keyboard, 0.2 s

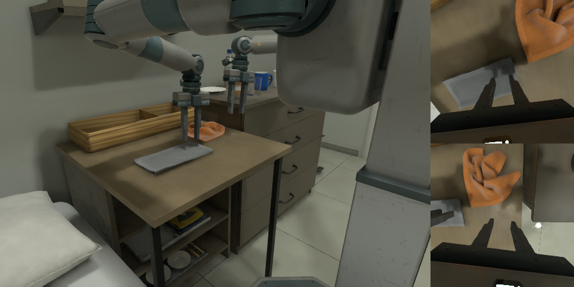R 86 288 1105, -8 99 -13, 82 13 56, 49. L -93 347 949, -4 99 -9, 82 9 56, 39. Base. Camera 1160, 0 37 93, 100 1 0

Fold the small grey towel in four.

R> d18 w8 i1 q6 j2 L> d17 f8 w10 i1 q7 j2
